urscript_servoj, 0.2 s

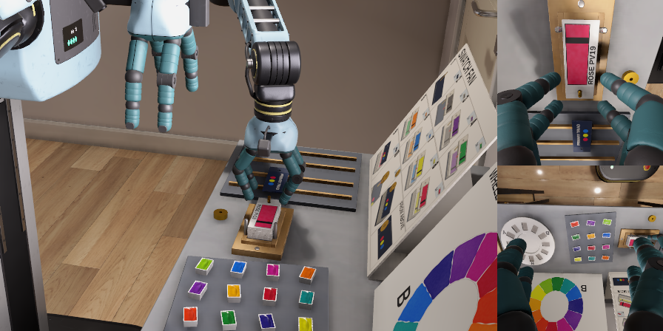R joints 137 79 -107 115 -69 113 129, 366 -348 320, 0 0 -100, 0 100 0, 112, tips 19 -66 131, 19 66 131, -19 66 131, -19 -66 131. L joints 93 -6 -108 66 -79 75 -111, 468 -88 71, 0 0 -100, -100 3 0, 42, tips 19 29 131, 19 -29 131, -19 -29 132, -19 29 131. Torso joints 635. Base. Camera 579 -1092 611, -13 89 -44, 99 16 3
servoj([2.3859, 1.3749, -1.8611, 2.0042, -1.2020, 1.9637, 2.2510]) # right
rq_move(0) # right
set_thumb([0.019, -0.066, 0.131]) # right
set_index([0.019, 0.066, 0.131]) # right
set_middle([-0.019, 0.066, 0.131]) # right
set_ring([-0.019, -0.066, 0.131]) # right
servoj([1.6236, -0.1038, -1.8867, 1.1545, -1.3872, 1.3020, -1.9434]) # left
rq_move(160) # left
set_thumb([0.019, 0.029, 0.131]) # left
set_index([0.019, -0.029, 0.131]) # left
set_middle([-0.019, -0.029, 0.132]) # left
set_ring([-0.019, 0.029, 0.131]) # left
set_torso([0.635])
set_base([0.000, 0.000, 0.0000])

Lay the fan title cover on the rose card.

servoj([2.3832, 1.3757, -1.8632, 2.0083, -1.2045, 1.9594, 2.2528]) # right
servoj([1.6910, 0.1037, -1.8954, 1.3856, -1.3866, 1.2921, -1.9327]) # left
rq_move(156) # left
set_thumb([0.019, 0.030, 0.131]) # left
set_index([0.019, -0.030, 0.131]) # left
set_middle([-0.019, -0.030, 0.132]) # left
set_ring([-0.019, 0.030, 0.131]) # left
set_torso([0.637])
